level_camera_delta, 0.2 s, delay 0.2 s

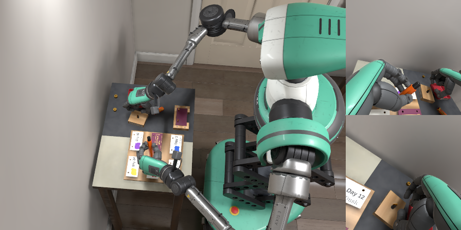R -95 1239 764, 0 100 0, -99 0 16, 13, tips 18 27 106, 17 67 108, 6 43 74, -10 40 66, -21 39 60. L -42 1168 575, -5 46 88, 100 0 6, 10, tips 16 -31 126, 24 -58 126, 5 -56 126, -10 -43 57, -21 -39 54. Base. Camera 1988, 3 85 52, 100 -4 0

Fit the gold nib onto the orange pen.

R498520498500500500501t500499500i501500500m500500500l500500500 L500500500500500500490t501476492i497511496m500511493r500501500l500499500 B500500500
